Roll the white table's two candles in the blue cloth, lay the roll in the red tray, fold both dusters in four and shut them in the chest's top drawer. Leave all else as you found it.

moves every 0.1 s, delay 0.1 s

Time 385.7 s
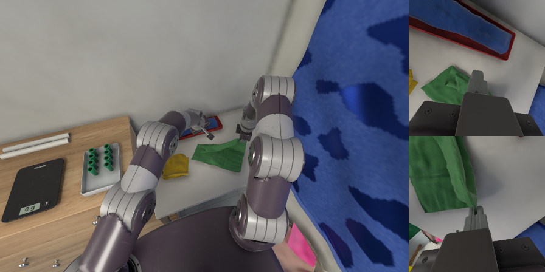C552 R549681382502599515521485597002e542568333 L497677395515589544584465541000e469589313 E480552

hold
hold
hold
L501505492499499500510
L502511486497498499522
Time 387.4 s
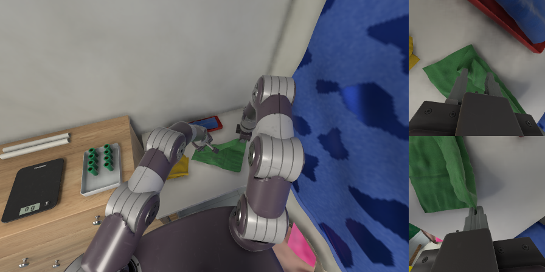C552 R549681382502599515521485597002e542568333 L500696381513593534577469556035e473596313 E480552

L500502500499500505500
L500504501499499510500
L500504502500498512500
L500504502500499512497
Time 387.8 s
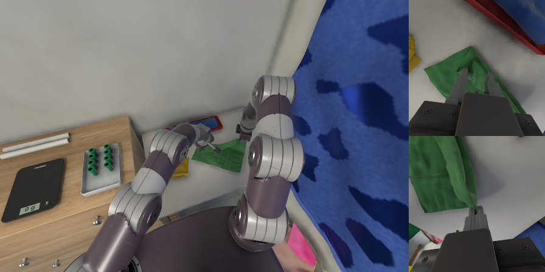C552 R549681382502599515521485597002e542568333 L500697382502594533579479557035e477600313 E480552

L500504502500499512497
L500504502500499512500
L500506501
L500509500501499502500
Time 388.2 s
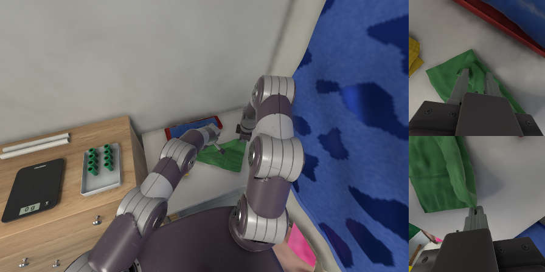C552 R549681382502599515521485597002e541568333 L500698383487594532581491558032e480607312 E480552

L499510499
L499509499
hold
hold
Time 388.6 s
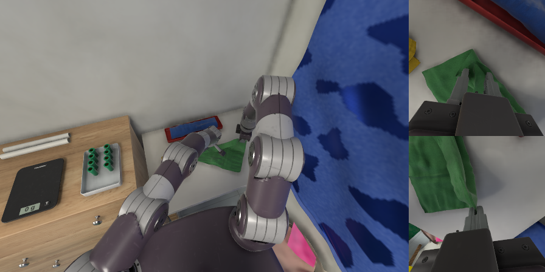C552 R549681382502599515521485597002e541568333 L500702383487594533580491559032e481611312 E480552

L500500499
hold
L499500499500500500494
L499500498
L498501498500500500494
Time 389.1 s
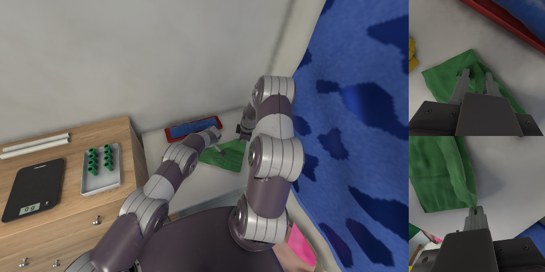C552 R549681382502599515521485597002e541568333 L500702383487594533580491559026e481612312 E480552

L498501498
L498500497500500500494
L498500497
hold
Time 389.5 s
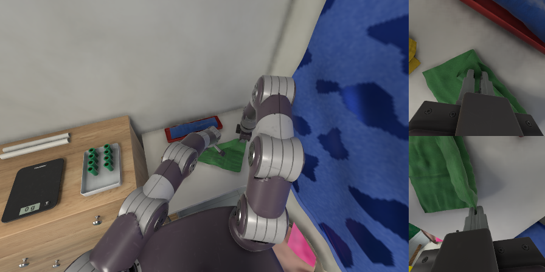C552 R549681382502599515521485597002e541568333 L499702383487594533580491559014e481611312 E480552

L498501498
hold
hold
hold
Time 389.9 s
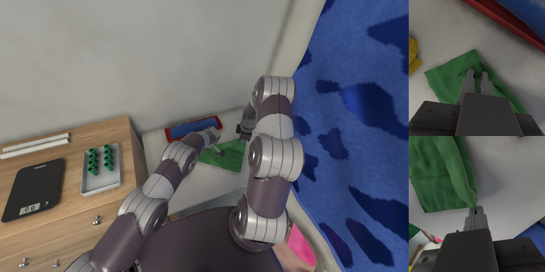C552 R549681382502599515521485597002e541568333 L499702382487594533580491559014e480610312 E480552

L499500499500500500495
L498500498500500500493
L497500497500500500493
L497500497500500500495
hold
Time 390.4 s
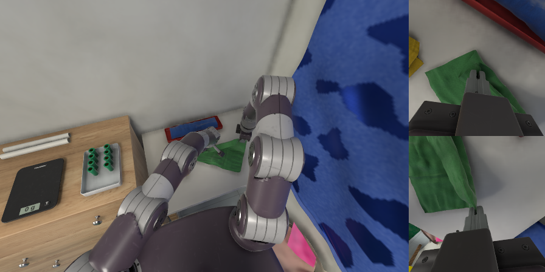C552 R549681382502599515521485597002e541568333 L498702382487594533580491559002e480609312 E480552

hold
hold
hold
L498495499
L497490500
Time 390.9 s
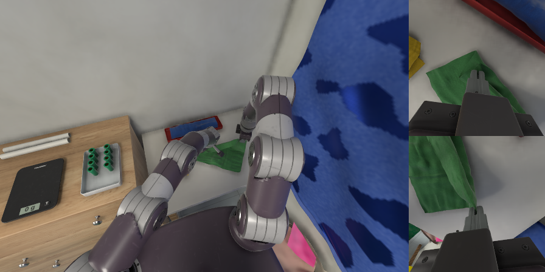C552 R549681382502599515521485597002e541568333 L498702382487594532580491559002e480609312 E480552

L497487501
L497486502
L497486501
L497487501
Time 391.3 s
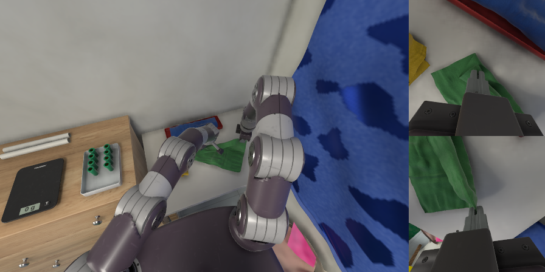C552 R549681382502599515521485597002e541568333 L497695383487594533580491559002e479603312 E480552

L498492500
hold
hold
hold
R499500497 L499496499501501497500
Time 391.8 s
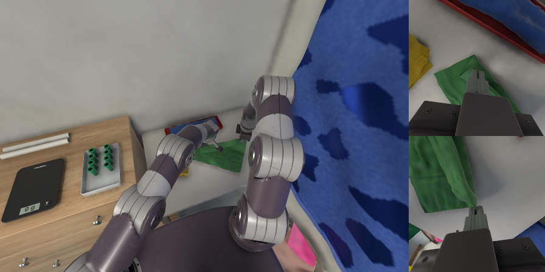C552 R549681382502599515521485597002e541568333 L496693383487594532580491559002e479602312 E480552

R498500496501500500500 L498490500501502493500
R498501497 L497487500501502491500
L497487501502502491500
L498487502502502491500
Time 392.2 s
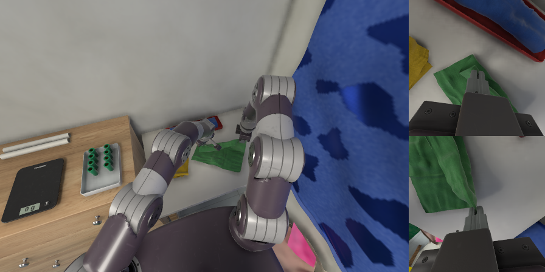C552 R549681382502599516521484597002e541568333 L496689384497594534581482556002e475594312 E480552

R500501500 L499487502502503491500
R500502501 L500485503502503491500
R500502501 L499484504502502492500
R500502501501500500500 L499483506502501495500
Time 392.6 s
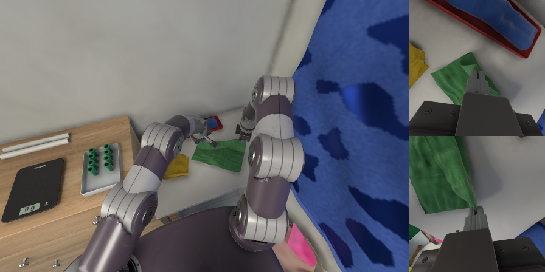C552 R549682382502599515521484597002e541569333 L496683386510592537580470553002e470587312 E480552

R500503501 L499483507502500498500
R501503502 L501484508502500499500
R501503503 L501488509502500499500
R500503503501500500500 L501494510503500499500
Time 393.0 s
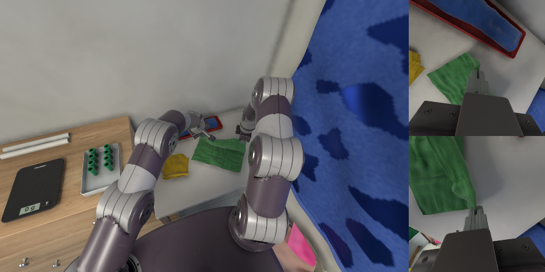C552 R549683383502599516521484597002e542570334 L496676389513591539579466552002e469585312 E480552

R500504502 L501500510503500499500
R500504502 L501503510503500499500
R501503503 L502505510503500499500
R501503504 L502508510504500499500
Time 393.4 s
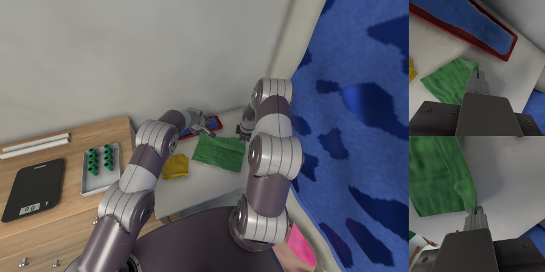C552 R550684385502599516521484596002e542571335 L496676393514590542578464551002e469588313 E480552

R501504503501500499500 L502510510504500499500
R500504502 L502512511503500499500
R500503502501500500500 L502513510503500499500
R500502502 L502509506
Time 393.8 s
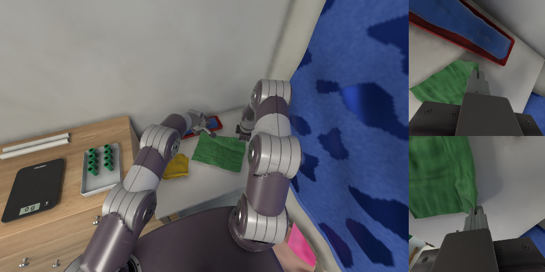C552 R550686387503598517521483596002e542573336 L498680399515587546578461549002e469597315 E480552

hold
hold
hold
L499500498
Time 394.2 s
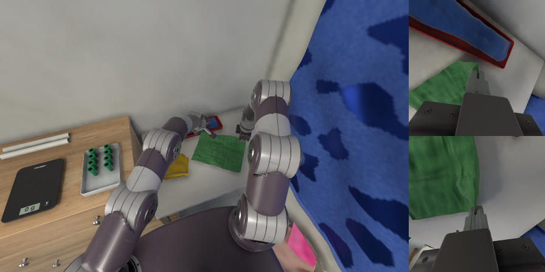C552 R550686387502598517521483596002e542574337 L498682400515587548578460548002e470598315 E480552

hold
hold
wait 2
R499500498 L499500498
R498500492500500500500 L497501492499500500500
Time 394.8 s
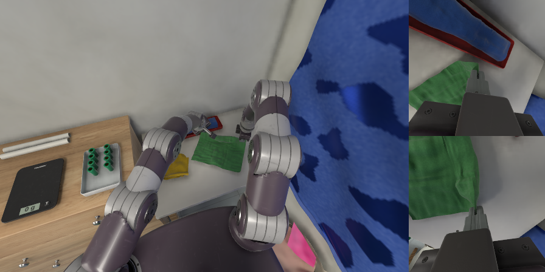C552 R550686387502598517521483596002e542574336 L498682400515587548578460548002e470598315 E480552

R496500486499500500500 L496502486497500500500
R495500484498500500500 L495502482497500501500
R495501483 L494503481496500501500
R495501482498500501500 L494505481496500501500
